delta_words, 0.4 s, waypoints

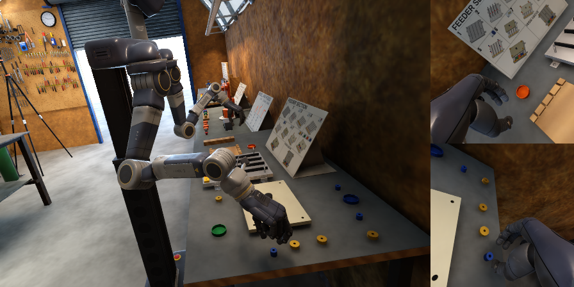R 87 455 522, 1 100 0, 91 0 -42, 27, tips 15 25 124, 24 68 125, 6 68 125, -10 41 66, -21 39 59. L 75 376 1386, 0 100 0, -96 0 29, 27, tips 15 -26 124, 24 -68 126, 6 -68 125, -10 -41 66, -21 -39 59. Base. Camera 519, -5 33 94, 99 14 0

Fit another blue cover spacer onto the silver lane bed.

R right 1 down 45 near 1 cw 2 open 1t500500500i500500500m500500500r500500500l500500500 L right 0 tipaway 0 close 1t500500500i500500500m500500500r500500499l500500500 B500500500
